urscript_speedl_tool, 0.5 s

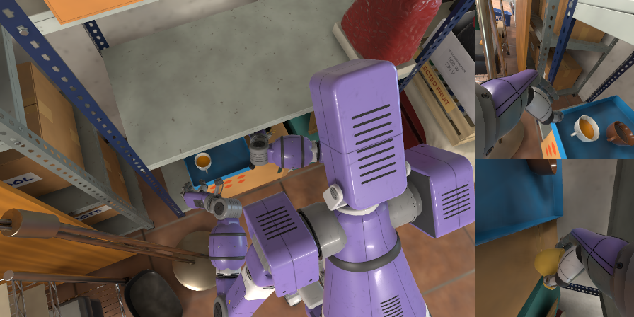R 91 1199 600, 55 68 49, -66 -1 75, 51, tips 16 14 124, 21 82 125, 4 79 125, -12 75 122. L -169 1143 348, -10 69 71, 96 -12 25, 28, tips 15 -25 125, 21 -68 125, 4 -68 125, -12 -69 122. Camera 1702, -1 93 36, 100 1 0

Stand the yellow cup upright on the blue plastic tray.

speedl(in_tool([0.045, -0.022, -0.112, -0.32, 0.01, -0.28]), a=5) # right
rq_move(159) # right
set_thumb([0.000, 0.000, 0.000]) # right
set_index([0.000, 0.000, 0.000]) # right
set_middle([0.000, 0.000, 0.000]) # right
set_ring([0.000, 0.000, 0.000]) # right
speedl(in_tool([0.000, 0.000, 0.000, 0.00, 0.00, 0.00]), a=5) # left
rq_move(181) # left
set_thumb([0.000, 0.000, 0.000]) # left
set_index([0.000, 0.000, 0.000]) # left
set_middle([0.000, 0.000, 0.000]) # left
set_ring([0.000, 0.000, 0.000]) # left
